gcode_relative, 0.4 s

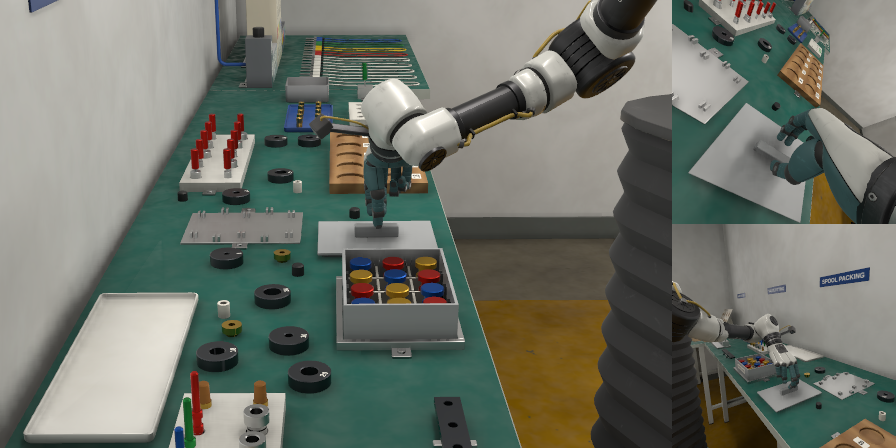R 229 -564 48, -2 -4 -100, -38 -92 4, 32, tips 15 23 125, 24 71 125, 6 70 125, -10 40 66, -22 39 60. Base. Camera 828 706 551, -36 -87 -35, -92 39 0

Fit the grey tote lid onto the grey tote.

G91 G1 X0.1 Y-0.9 Z-15.1 A0.0 B0.0 C0.0 S32.0
